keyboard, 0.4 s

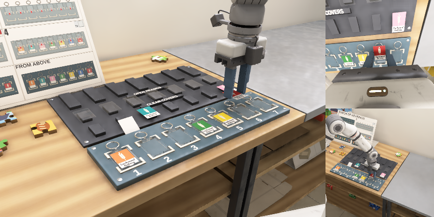R 174 279 615, 1 100 0, 81 -1 58, 34. Camera 317, 1 47 88, 100 -2 0

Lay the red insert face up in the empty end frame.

> d55 f9 w3 x1
